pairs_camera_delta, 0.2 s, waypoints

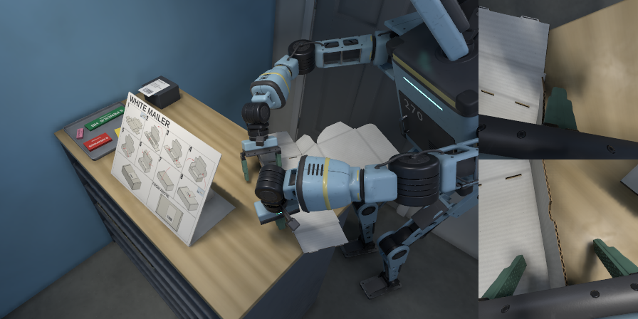R 80 48 1108, 13 96 26, -97 18 -18, 104. L 121 189 947, 21 62 75, -95 32 0, 0. Base. Camera 836, -2 -71 -71

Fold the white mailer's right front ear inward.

R: position x=+0 y=+10 z=+9 rotation rx=+0.1 ry=-1.0 rz=+1.3 grip=+1 | L: position x=+11 y=+1 z=+5 rotation rx=+1.3 ry=+3.9 rz=-4.1 | base forward=+0 left=+0 turn_left=+0.0
